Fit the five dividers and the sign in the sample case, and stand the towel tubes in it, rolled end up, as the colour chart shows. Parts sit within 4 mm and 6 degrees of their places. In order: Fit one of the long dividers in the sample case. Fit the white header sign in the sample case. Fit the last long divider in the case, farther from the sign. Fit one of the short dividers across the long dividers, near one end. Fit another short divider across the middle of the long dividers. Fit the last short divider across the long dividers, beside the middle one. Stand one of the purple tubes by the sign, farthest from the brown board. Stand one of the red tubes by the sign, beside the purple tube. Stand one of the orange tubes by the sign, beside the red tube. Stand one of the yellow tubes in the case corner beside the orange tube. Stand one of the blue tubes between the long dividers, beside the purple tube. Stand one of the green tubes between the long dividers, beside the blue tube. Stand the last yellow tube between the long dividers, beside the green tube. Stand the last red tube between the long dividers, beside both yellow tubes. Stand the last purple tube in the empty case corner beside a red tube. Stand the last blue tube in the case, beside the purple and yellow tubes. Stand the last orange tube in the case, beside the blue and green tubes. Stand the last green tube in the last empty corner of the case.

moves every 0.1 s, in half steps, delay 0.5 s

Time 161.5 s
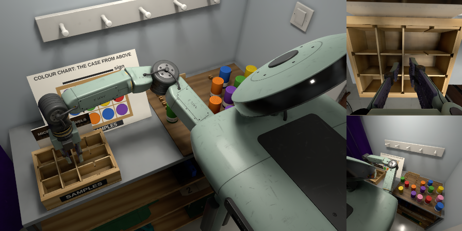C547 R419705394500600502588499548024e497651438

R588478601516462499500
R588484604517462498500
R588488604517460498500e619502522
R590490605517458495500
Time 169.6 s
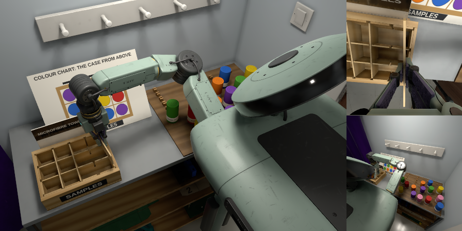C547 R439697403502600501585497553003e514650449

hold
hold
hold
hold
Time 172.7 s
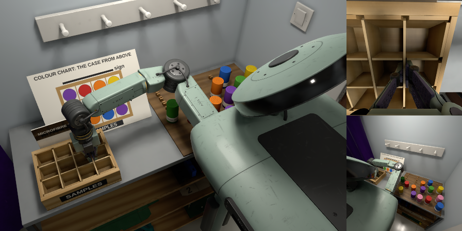C547 R431718399501600501589499545003e506658448

R500500500500500500540
R500500500500500500540
R500500500500500500540
R500500500500500500540
R500500500500500500540
R500500500500500500539
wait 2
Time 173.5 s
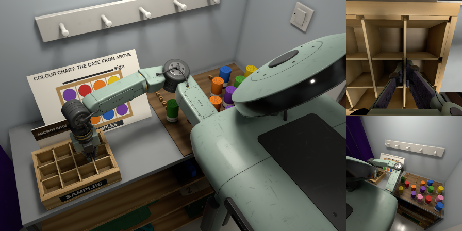C547 R431718399501600501589499545009e506658448

hold
hold
R500496500
R500488500
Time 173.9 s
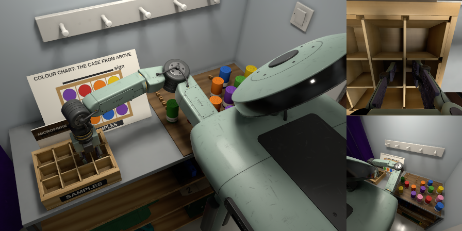C547 R431718399501600501589499545043e506658448

R500474500
R500456500
R506438503
R521420505500496500500
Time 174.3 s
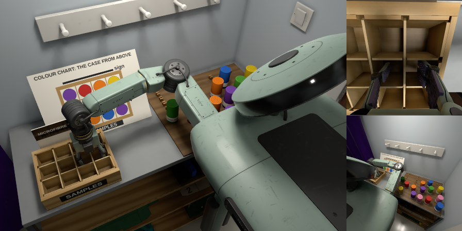C547 R431718399501600501589499545064e506658448

R546418512499492499500
R584438527499490499500
R613462544500486500500e604496543
R626480550500482500500e618512547
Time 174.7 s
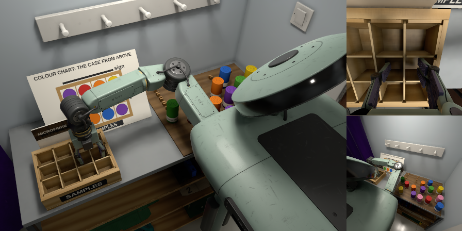C547 R431712399501600501589499545064e507656447

R632490550499478499500e625522543
R631494549499476496500e626530535
R628498549500476497500
R628502549500474497500e643522506
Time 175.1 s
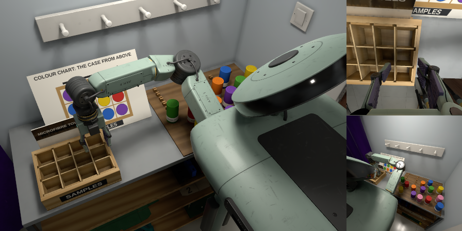C547 R442696402501600501587499550064e517648449

R632502550500472497500e658510487
R632500550500472497500e668496462
R632502550499472499500e670500441
R631502549497472497500e665500420
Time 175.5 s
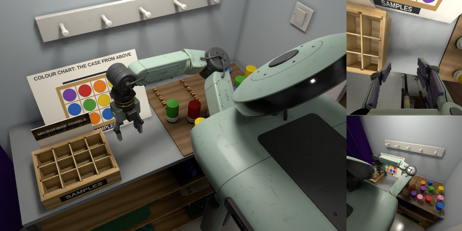C547 R469693413500600500578500563064e544653459

R631502552500472497500e657494396
R632500550500472497500e645498383
R629500548499474499500e621510380
R632502550499476499500e603502366
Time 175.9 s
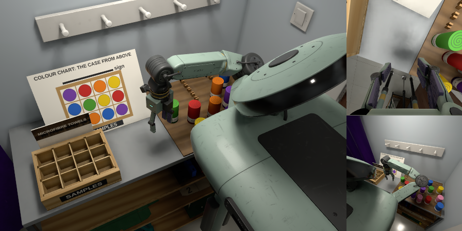C547 R497693424500600501564500577064e578656456

R629500550500478497500e581486360
R628498549501480499500e559488371
R617500545501482499500e541494393
R579502531501486499500e520498436
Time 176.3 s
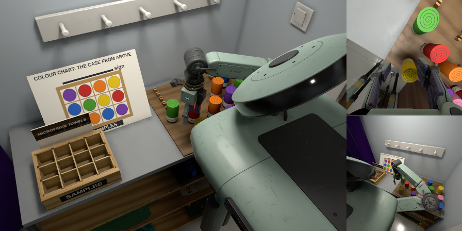C547 R525693435500600501547500588064e612656435

R547502519500490497500e509494465
R521500508e502492485
hold
hold
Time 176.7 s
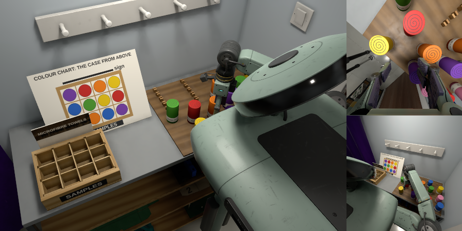C547 R554692446499600500531500595064e631657406

hold
hold
hold
hold
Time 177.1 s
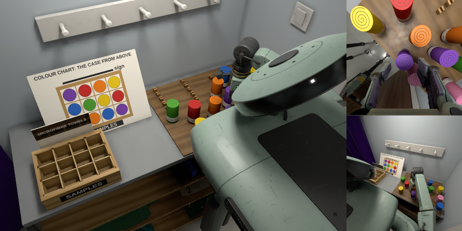C547 R565693450500600500524500597064e634656397

R500512500
R499524501
R500532503
R500534500
R500536500
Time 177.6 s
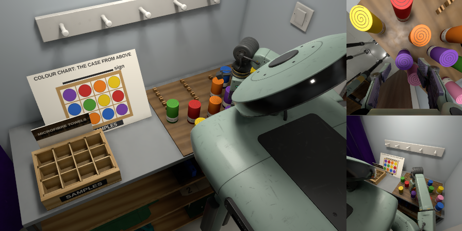C547 R565693450500600500524500597064e634656397

R500534500
R500530500
R500522500
R500512500
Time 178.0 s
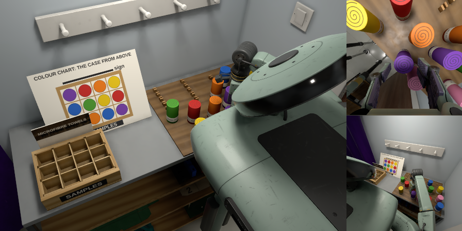C547 R565698450500600500524500597064e635658397

R500504500
hold
hold
R500500500500500500480
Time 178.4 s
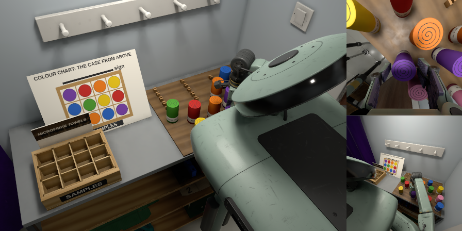C547 R565705450500600500524500597064e636661397

hold
hold
hold
hold
hold
